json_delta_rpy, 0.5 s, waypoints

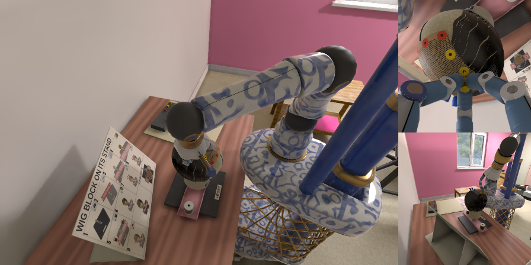R 280 353 320, 18 -41 -89, 83 55 -8, 5, tips 0 -10 146, 9 5 146, -10 6 146. Base. Camera 51 697 823, 37 -59 -71, -84 -55 2

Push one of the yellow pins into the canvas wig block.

{"arm": {"position": {"x": 2.8, "y": -8.9, "z": -3.4}, "rotation": {"roll": 1.3, "pitch": 0.4, "yaw": 0.0}, "grip": 0.20, "thumb": {"thumb_x": 0.0, "thumb_y": 25.0, "thumb_z": -18.0}, "index": {"index_x": -31.9, "index_y": -19.3, "index_z": -29.1}, "middle": {"middle_x": 32.0, "middle_y": -18.0, "middle_z": -29.0}}, "base": {"forward": -0.1, "left": 0.1, "turn_left": 0.0}}
